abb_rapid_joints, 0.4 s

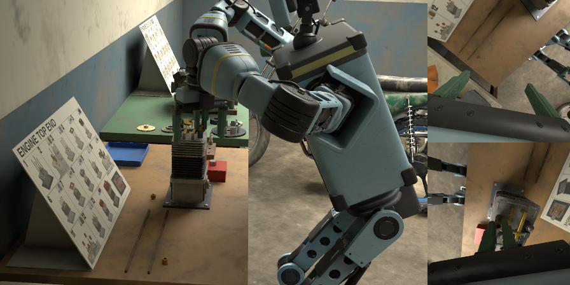R joints 153 5 -116 103 125 -64 145, 409 20 246, 0 0 -100, 90 43 0, 13. L joints 143 70 -94 122 -71 103 -5, 389 332 316, 0 0 -100, -86 -51 0, 110. Torso joints 411. Base. Camera 292 1693 760, 4 -95 -32, -100 -6 3
T_ROB_R: MoveAbsJ [152.9,5.5,-116.4,102.9,124.6,-64.4,144.8], vmax, fine, tool0;
T_ROB_R: g_MoveTo 13.1;
T_ROB_L: MoveAbsJ [142.7,70.1,-93.6,121.8,-70.8,103.1,-5.4], vmax, fine, tool0;
T_ROB_L: g_MoveTo 109.9;
Set_torso [410.7];
Set_base [0.0,0.0,0.0];

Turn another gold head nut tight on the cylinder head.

T_ROB_R: MoveAbsJ [152.9,5.6,-116.4,103.0,124.6,-64.5,144.8], vmax, fine, tool0;
T_ROB_R: g_MoveTo 27.9;
